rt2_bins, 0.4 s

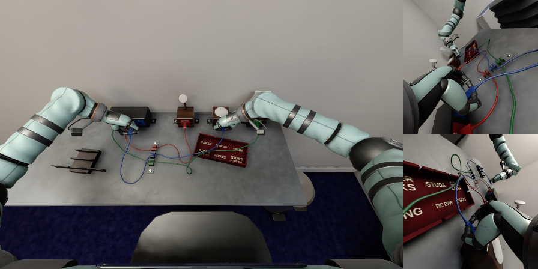R 496 -83 27, 21 12 -97, -10 99 10, 2, tips 15 28 91, 16 48 91, 5 38 52. L 457 265 59, -3 -15 -99, -8 99 -15, 5, tips 16 -26 90, 17 -49 91, 6 -38 53. Base. Head 0 50. Camera 134 1 555, 54 0 -84, 0 -100 0

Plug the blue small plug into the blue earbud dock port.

0 128 128 128 128 128 128 255 128 128 128 128 128 128 128 128 128 145 121 109 121 126 101 255 128 128 128 128 128 128 128 128 128 128 128 128 128 128
